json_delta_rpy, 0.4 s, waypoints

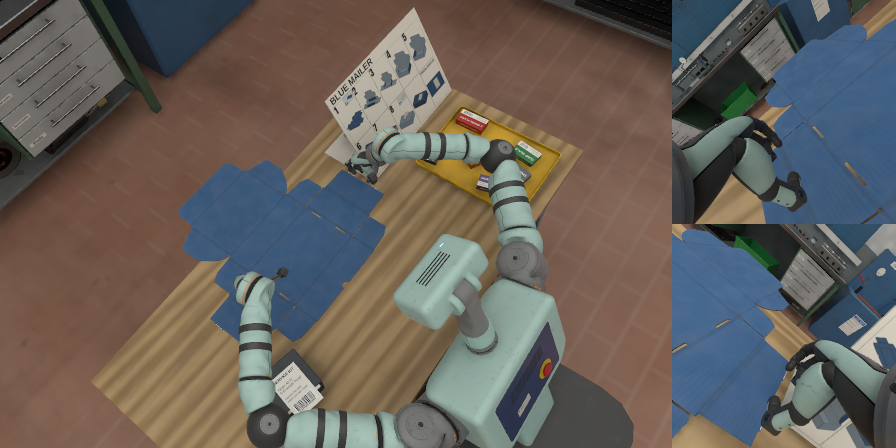R 654 -273 77, -9 12 -99, 99 -6 -9, 25, tips 13 13 91, 14 65 91, 5 36 62. L 680 165 82, -9 -11 -99, -100 -1 9, 25, tips 13 -13 91, 13 -65 91, 5 -37 62. Base. Camera 76 407 1423, 36 -34 -87, -80 -59 -10

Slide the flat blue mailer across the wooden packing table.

{"right": {"position": {"x": 73.3, "y": 26.1, "z": -19.8}, "rotation": {"roll": 1.6, "pitch": 0.9, "yaw": -1.4}, "grip": 0.36, "thumb": {"thumb_x": -0.2, "thumb_y": -2.4, "thumb_z": -0.1}, "index": {"index_x": -0.1, "index_y": 2.2, "index_z": 0.4}, "middle": {"middle_x": 0.2, "middle_y": 0.0, "middle_z": 0.5}}, "left": {"position": {"x": 64.0, "y": 34.0, "z": -24.7}, "rotation": {"roll": -2.0, "pitch": 0.7, "yaw": 0.9}, "grip": 0.36, "thumb": {"thumb_x": -1.0, "thumb_y": 2.4, "thumb_z": -0.1}, "index": {"index_x": -0.9, "index_y": -2.2, "index_z": 0.4}, "middle": {"middle_x": 0.0, "middle_y": -0.2, "middle_z": 0.6}}, "base": {"forward": 0.1, "left": -0.2, "turn_left": 0.0}}
